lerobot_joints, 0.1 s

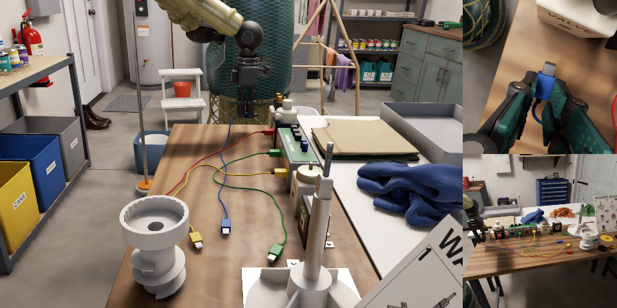R joints 126 31 51 126 -73 -59 -15, 569 -66 873, 1 -1 -100, 100 7 1, 18. Torso joints 540. Base. Camera 1691 -164 1242, -90 4 -42, 4 100 2
{"j1.pos": 126.4, "j2.pos": 31.3, "j3.pos": 51.0, "j4.pos": 125.8, "j5.pos": -73.3, "j6.pos": -59.4, "j7.pos": -14.5, "grip.pos": 16, "t1.pos": 539.5, "forward.pos": 0.0, "left.pos": 0.0, "turn_left.pos": 0.0}

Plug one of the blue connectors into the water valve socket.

{"j1.pos": 125.7, "j2.pos": 29.2, "j3.pos": 50.4, "j4.pos": 125.3, "j5.pos": -73.9, "j6.pos": -57.3, "j7.pos": -8.2, "grip.pos": 0, "t1.pos": 539.7, "forward.pos": 0.0, "left.pos": 0.0, "turn_left.pos": 0.0}
